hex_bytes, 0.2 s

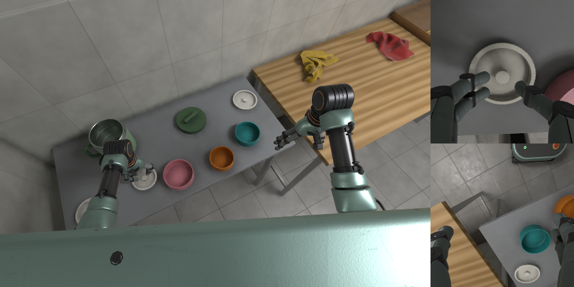R 288 645 337, 0 100 0, -100 0 -6, 126, tips 0 -75 146, 12 74 147, -12 74 147. L -309 845 292, 0 100 0, 94 0 35, 32, tips 0 25 145, 12 -24 146, -12 -24 146. Base. Camera 1658, 0 89 46, 100 0 0

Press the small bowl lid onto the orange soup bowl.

8068017FD800800800000800800800800800800800800800800800800800800800BD3800800800800800800800800800800800800
